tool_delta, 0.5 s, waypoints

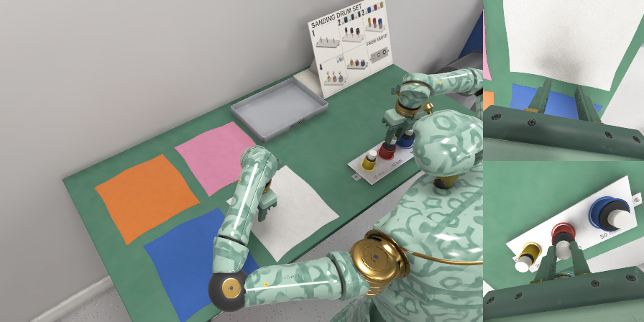R 502 866 838, 0 100 0, 94 0 35, 25. L 44 876 561, 1 100 0, 58 0 -82, 42. Base. Camera 958, 0 76 65, 100 0 0

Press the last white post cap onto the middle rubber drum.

R501499509500500500475 L500500500 B500500500
